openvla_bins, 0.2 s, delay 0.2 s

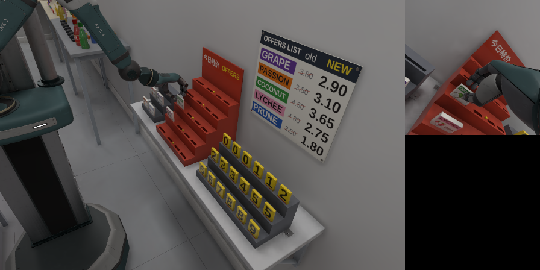R -98 -164 1086, 34 65 68, 82 -56 11, 20, tips 15 29 124, 24 64 125, 6 64 126. Base. Camera 688, 2 -80 -60

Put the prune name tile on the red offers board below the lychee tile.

97 142 135 131 124 125 55 128 128 128 128 128 128 128 128 128 128 128 128
